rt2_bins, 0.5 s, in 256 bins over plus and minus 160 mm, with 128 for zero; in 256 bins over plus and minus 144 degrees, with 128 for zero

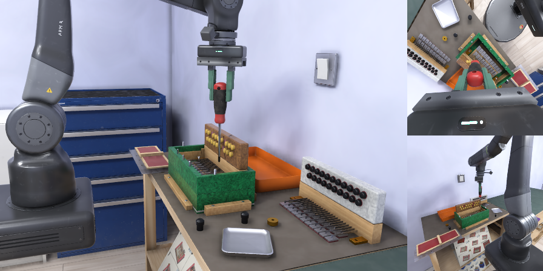R 485 -73 280, 0 0 -100, -78 62 1, 31. Base. Camera 161 -893 387, 32 92 -23, 95 -32 1

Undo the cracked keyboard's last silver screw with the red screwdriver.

0 138 111 114 128 128 95 255 128 128 128
